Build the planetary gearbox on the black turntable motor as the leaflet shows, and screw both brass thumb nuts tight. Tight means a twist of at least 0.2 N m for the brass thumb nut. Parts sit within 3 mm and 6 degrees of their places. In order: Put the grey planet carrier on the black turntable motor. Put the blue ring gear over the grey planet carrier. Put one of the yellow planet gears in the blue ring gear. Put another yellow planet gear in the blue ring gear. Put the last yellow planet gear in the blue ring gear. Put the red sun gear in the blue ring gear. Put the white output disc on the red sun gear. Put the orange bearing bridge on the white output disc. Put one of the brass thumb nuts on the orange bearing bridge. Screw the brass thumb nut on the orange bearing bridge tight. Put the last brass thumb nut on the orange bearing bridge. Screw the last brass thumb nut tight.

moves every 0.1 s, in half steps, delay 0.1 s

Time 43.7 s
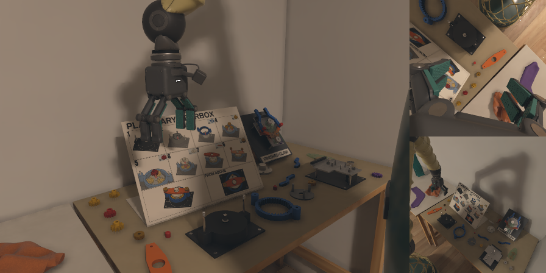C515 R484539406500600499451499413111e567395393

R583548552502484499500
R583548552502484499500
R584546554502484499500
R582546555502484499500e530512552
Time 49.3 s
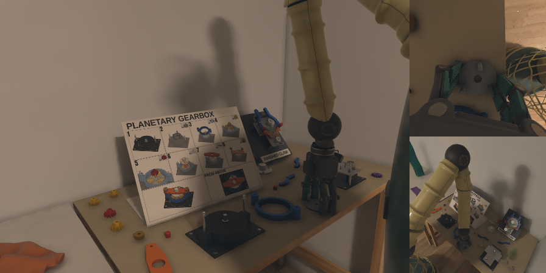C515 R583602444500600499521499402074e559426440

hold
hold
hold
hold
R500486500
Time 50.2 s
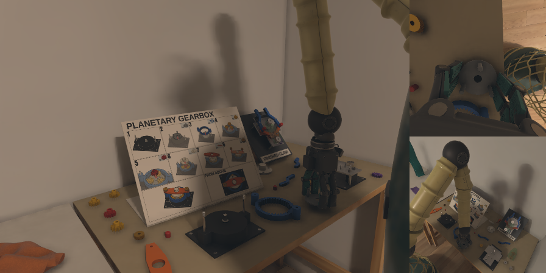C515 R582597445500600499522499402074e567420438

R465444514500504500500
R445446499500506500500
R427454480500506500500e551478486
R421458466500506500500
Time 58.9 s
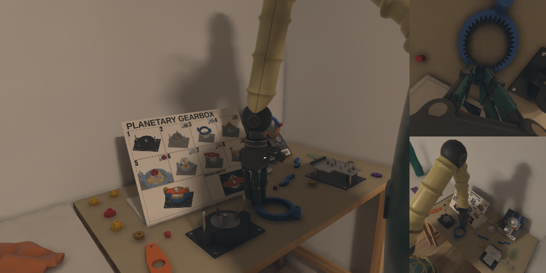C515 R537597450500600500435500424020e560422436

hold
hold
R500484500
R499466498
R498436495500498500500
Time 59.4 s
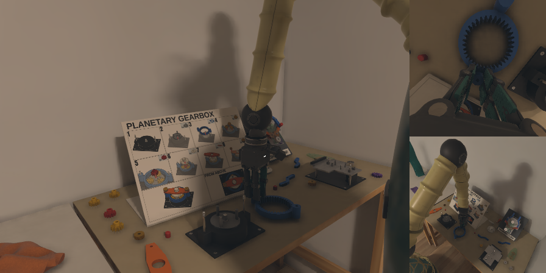C515 R537595450500600500435500424020e561421436

R492412488500492500500
R480398470500478500500
R465398452499464498500
R456404443499454498500e574454464
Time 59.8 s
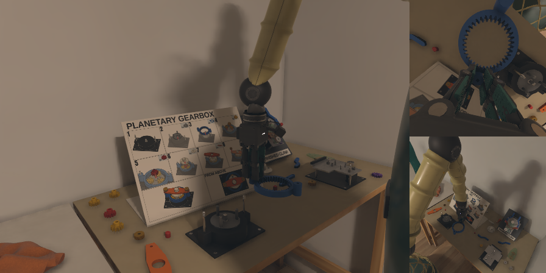C515 R534575446500600500445500416020e575408428

R449412437499448498500e569468477
R443434429497442499500
R437460419498434501500
R428488410498428501500
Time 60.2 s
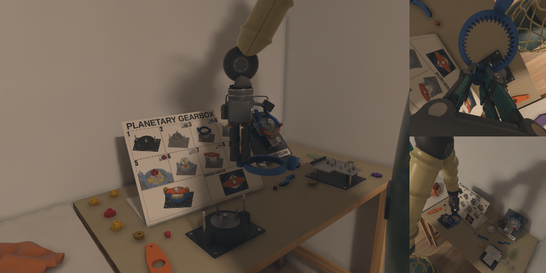C515 R522558431500600500484500401020e587400420

R426508404499424498500
R426528406499424498500
R431544413498428501500e419540520
R446556430496444502500
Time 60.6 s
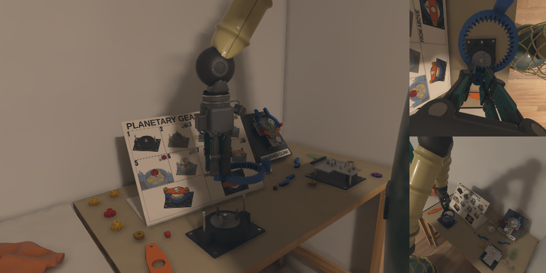C515 R506561412501600501539501408020e576404420

R462560449498460501500
R480550472498478501500
R492534488
R498516496
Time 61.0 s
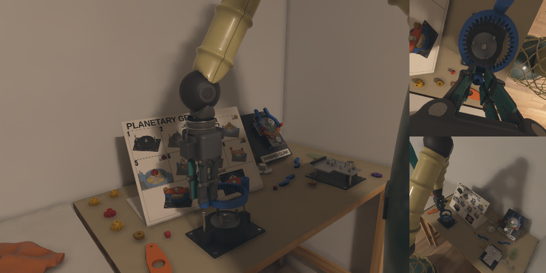C515 R499573403501600500561500421020e560412422

R500506500500498500500
hold
hold
hold
R500500500
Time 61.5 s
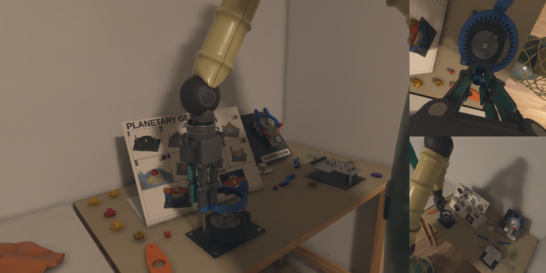C515 R499574403500600500562500421020e557413422

R500502500500498500500
R500506500
R500508500
R500508500
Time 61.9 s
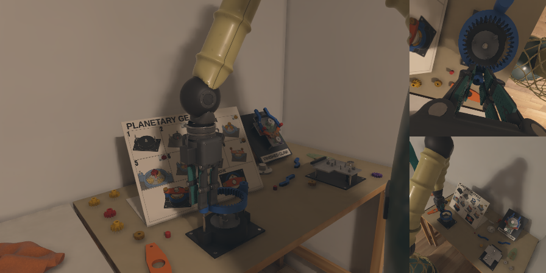C515 R499575403500600499563499422020e557413422

R500508500
R500510500
R500512500
R500512500
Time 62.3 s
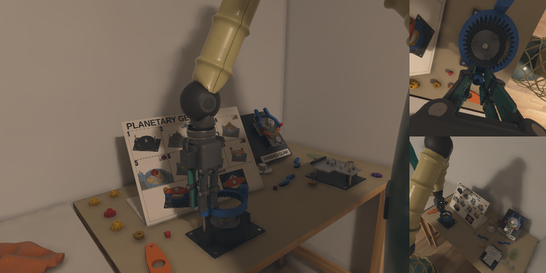C515 R499578403500600499562499422020e555414421

R500510500
R500510500
R500512500
R500512500
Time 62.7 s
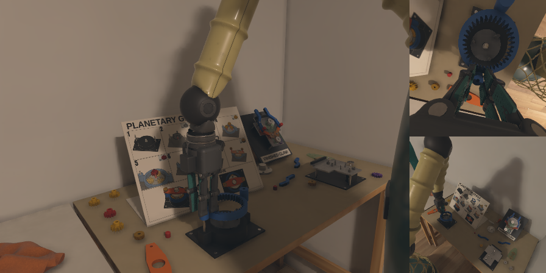C515 R499580403500600499562499422020e552415421

R500510500
R500510500
R500510500
R500510500
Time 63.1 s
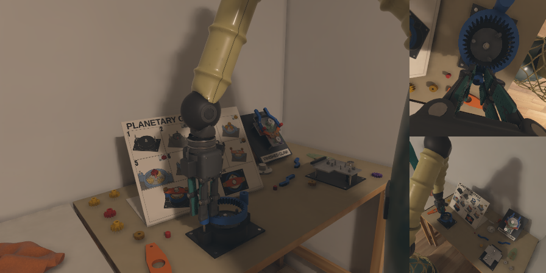C515 R499583403500600499562499422020e550417420

R500510500
R500510500
R500510500
R500510500
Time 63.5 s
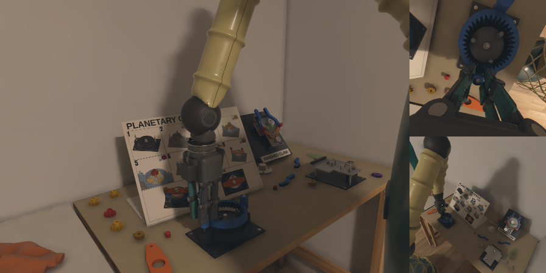C515 R499585403500600499562499422020e547418419

R500510500
R500510500
R500510500
R500510500
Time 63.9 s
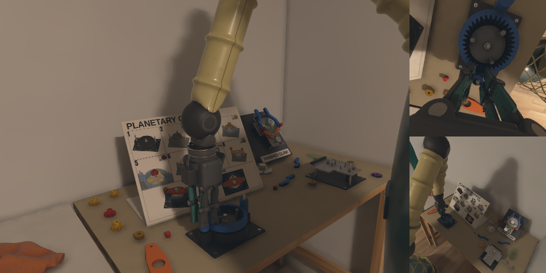C515 R499588403500600499562499422020e545419419

R500508500
hold
hold
R500500500
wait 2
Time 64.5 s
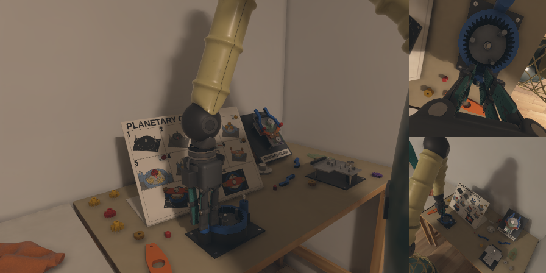C515 R499588403500600499562499422020e544420418

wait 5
R500500500500500500515
R500500500500500500508
hold
hold
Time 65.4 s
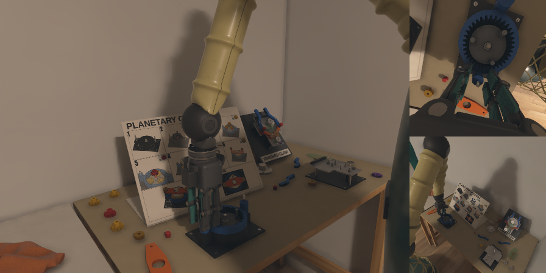C515 R499588403500600499562499422029e544420418

hold
hold
R500488500
R500472500502500499500
R497446499
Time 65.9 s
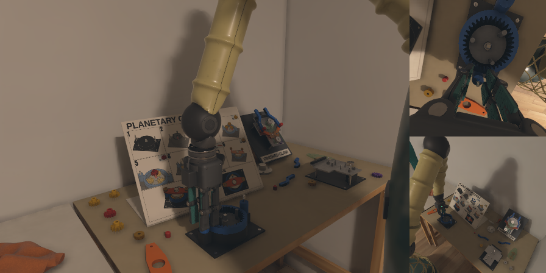C515 R499588403500600499562499422028e545419418

R492428502500504500510
R476436509500516500500
R457456513500528500500
R445478514500532500500
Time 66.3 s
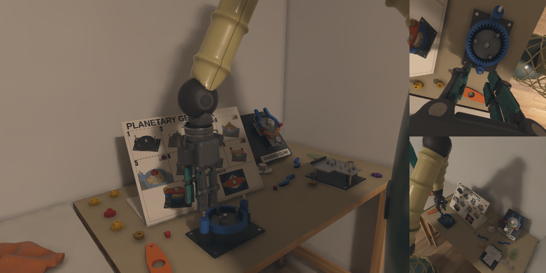C515 R497574404500600500558500418038e555413420

R443492515500534500500
R444500517500536500500
R443502515500536500500e468518493
R443508515500536500500
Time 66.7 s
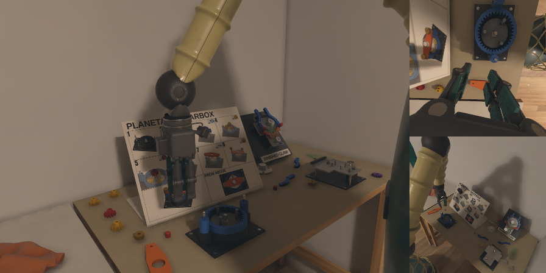C515 R485572408501600500535500406038e551414418

R442514518501536502500
R441520516501536502500
R443524515501534502500
R444524517501534502500
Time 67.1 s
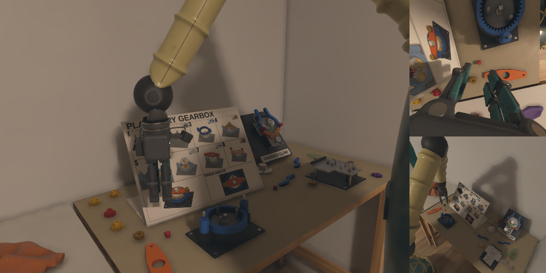C515 R472575411501600500507500400038e542420416

R444526517501536502500
R443528515501536502500
R443528515501536502500
R444530517500536500500
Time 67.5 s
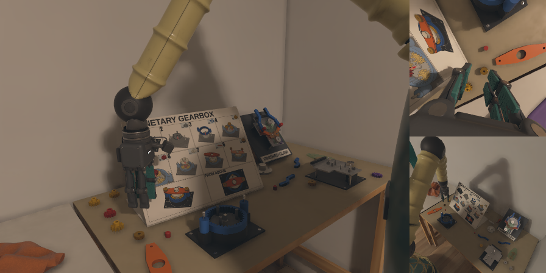C515 R458582416501600500477500403038e529429412

R444530517498534501500
R443530515501534502500
R448530515501534502500e461540487
R458522510501526502500e472532495
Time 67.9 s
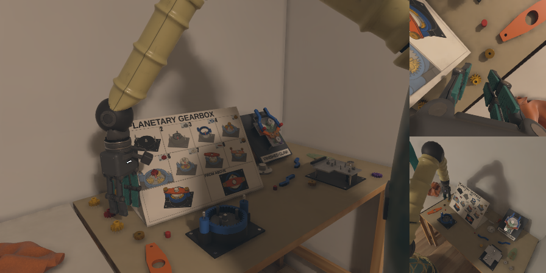C515 R447588419501600500454500411038e521436410

R473514508501516502500
R488506503501508502500
hold
hold
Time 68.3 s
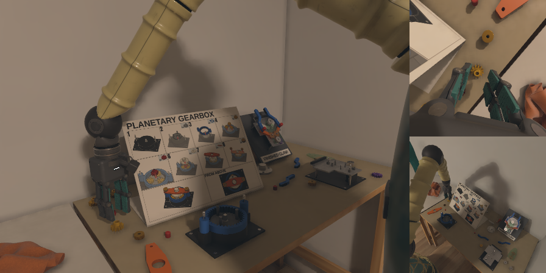C515 R440591421500600500442500419038e517441409

hold
R501510502500500500488
R502520504
R502530504
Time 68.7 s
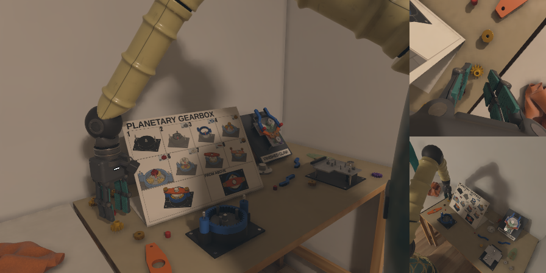C515 R440592421500600500442500419034e516442409

R501534502
R500524500
R499512498
hold
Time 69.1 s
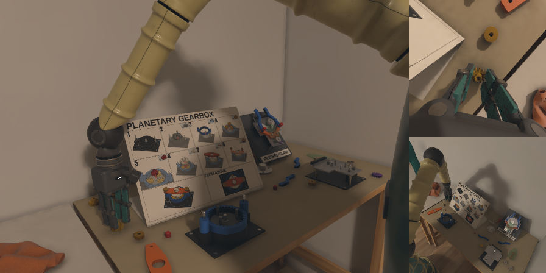C515 R440598422501600500442500419026e514446410

R500502500
R500500500500500500483
hold
hold
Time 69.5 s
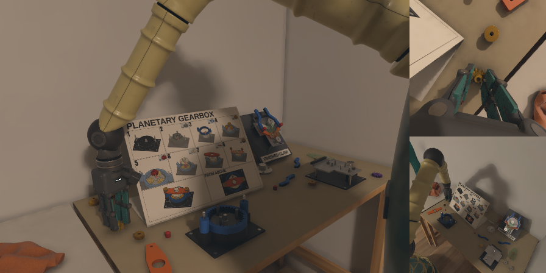C515 R440599422500600500442500419022e514447410

hold
hold
hold
R500484500
R502466499
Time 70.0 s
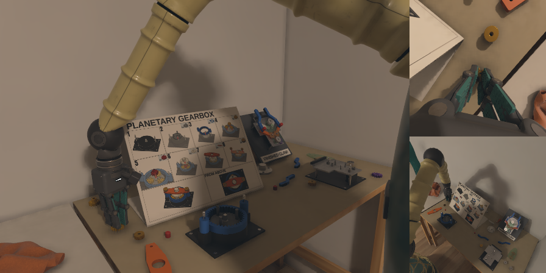C515 R440599422500600500442500419012e514446410

R507440497
R516422497
R541424492500502500500
R567436487500504500500
